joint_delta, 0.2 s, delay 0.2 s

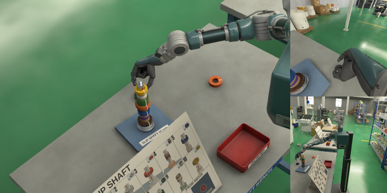R joints 45 39 -58 83 51 -40 51, 639 -89 86, 2 50 -86, 100 -4 0, 21, tips 15 22 124, 16 73 125, 6 44 70, -10 40 62, -21 39 57. Torso joints 753. Base. Camera -86 976 1396, 38 -57 -73, -87 -48 -8

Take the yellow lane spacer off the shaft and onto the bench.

R552546505653532390541516t500489500i499510500m500500504r500500504l500500503 B500500500
